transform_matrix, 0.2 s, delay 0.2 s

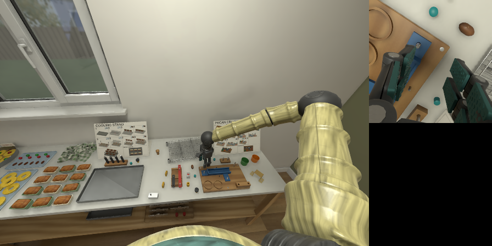R 608 -324 122, 0 -1 -100, 100 6 0, 52. Base. Camera 134 -27 869, 77 -24 -60, -30 -95 0
matrix: -0.059 0.998 -0.001 0.608 0.998 0.059 -0.006 -0.324 -0.006 -0.001 -1.000 0.122; gripper: 0.052
base: 0.000 0.000 0.000

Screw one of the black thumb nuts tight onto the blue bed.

matrix: -0.275 0.961 -0.002 0.656 0.961 0.275 -0.001 -0.233 -0.001 -0.002 -1.000 0.121
